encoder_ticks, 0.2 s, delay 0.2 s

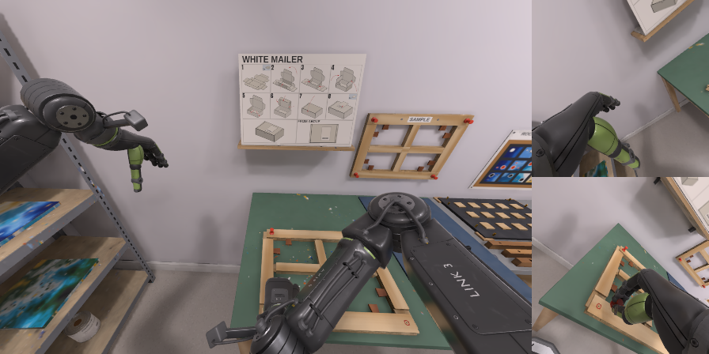R joints 88 6 -113 135 43 -107 131, 309 -10 73, 10 -7 -99, 100 -2 10, 1, tips 15 37 125, 23 54 125, 7 54 126, -10 43 56, -22 42 51. L joints 94 64 -61 102 76 -91 35, 502 332 337, 1 0 -100, -100 0 -1, 96, tips 15 12 123, 21 -106 124, 4 -106 125, -13 -107 122, -28 -104 102. Torso joints 400. Base. Camera 112 7 590, 84 4 -54, 5 -100 0
3050,2116,758,3582,2534,830,3538,1,15,37,125,23,54,125,7,54,126,-10,43,56,-22,42,51,3119,2774,1350,3214,2910,1013,2443,96,15,12,123,21,-106,124,4,-106,125,-13,-107,122,-28,-104,102,400,0,0,2048

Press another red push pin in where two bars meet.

3024,2093,732,3557,2501,836,3543,0,14,47,121,23,50,124,6,47,123,-11,43,56,-21,41,51,3118,2774,1350,3214,2910,1014,2444,96,15,12,123,21,-106,124,4,-106,125,-13,-107,122,-28,-104,102,400,0,0,2048
